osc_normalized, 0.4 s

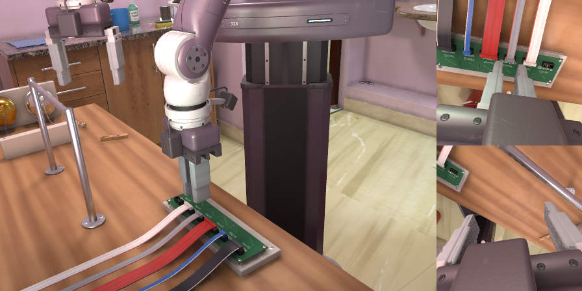R 331 -333 248, 0 0 -100, 0 -100 0, 94. L 428 -133 80, -1 0 -100, -70 -71 0, 20. Camera 1001 26 431, -89 -18 -42, -17 98 -6

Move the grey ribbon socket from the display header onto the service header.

[0.000, 0.000, 0.000, 0.000, 0.000, 0.000, -1.00, -0.006, -0.003, -0.106, -0.004, -0.003, -0.007, 0.58]
